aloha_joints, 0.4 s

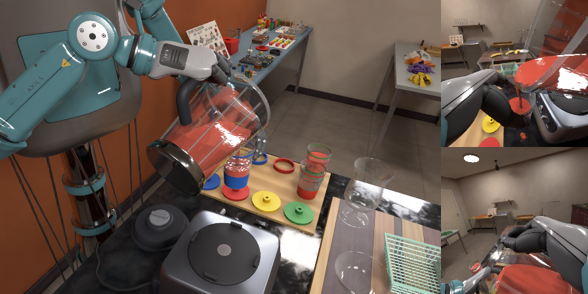R joints 49 12 -48 112 32 -62 76, 461 104 442, 2 81 -59, 97 12 20, 0, tips 45 53 117, 21 40 66, 5 40 65. L joints 7 29 -19 123 14 -68 74, 460 181 242, 29 -54 -79, -88 -47 0, 66, tips 14 -7 124, 21 -88 125, 4 -88 125. Torso joints 571. Base. Camera 793 -310 651, -51 65 -56, 76 64 5
[0.115, 0.514, -0.326, 2.153, 0.253, -1.180, 1.297, 0.69, 0.014, -0.007, 0.124, 0.021, -0.088, 0.125, 0.004, -0.088, 0.125, 0.858, 0.218, -0.831, 1.949, 0.564, -1.075, 1.322, 0.00, 0.045, 0.053, 0.117, 0.021, 0.040, 0.066, 0.005, 0.040, 0.065, 0.571, 0.000, 0.000, 0.000]

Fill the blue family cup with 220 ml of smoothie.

[0.112, 0.515, -0.325, 2.158, 0.252, -1.181, 1.298, 0.54, 0.016, -0.026, 0.123, 0.020, -0.075, 0.125, 0.004, -0.082, 0.124, 0.890, 0.214, -0.840, 1.950, 0.573, -1.119, 1.315, 0.00, 0.025, 0.069, 0.111, 0.021, 0.043, 0.064, 0.006, 0.043, 0.062, 0.571, 0.000, 0.000, 0.000]
